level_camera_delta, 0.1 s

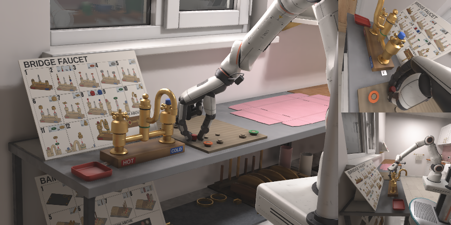R 106 528 1709, 0 100 -1, -100 0 6, 13, tips 21 49 177, 34 85 178, 8 83 177, -15 61 79, -31 59 72. Base. Camera 559, 1 26 97, 100 -4 0

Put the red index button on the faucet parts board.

R500500500500500500507t500495500i500504500m500505500r500499502l501499502 B500500500
